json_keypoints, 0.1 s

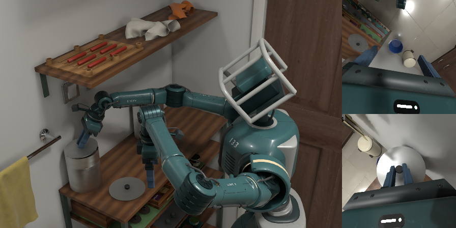R 718 -165 202, 49 22 -84, 41 -91 0, 19. L 379 170 330, 0 0 -100, 0 100 0, 110. Base. Camera 224 1253 1176, 7 -86 -50, -100 -7 -2
{"right": {"points": [659.2, -191.7, 303.2, 709.8, -147.0, 202.1, 726.0, -182.8, 202.1]}, "left": {"points": [379.3, 170.4, 449.5, 379.3, 235.4, 329.5, 379.4, 105.4, 329.5]}, "base": [0.0, 0.0, 0.000]}

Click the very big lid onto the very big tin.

{"right": {"points": [656.2, -192.1, 297.4, 714.5, -155.0, 198.8, 722.9, -173.4, 198.9]}, "left": {"points": [379.3, 170.8, 449.4, 379.3, 235.8, 329.4, 379.4, 105.8, 329.5]}, "base": [0.2, -0.1, 0.000]}
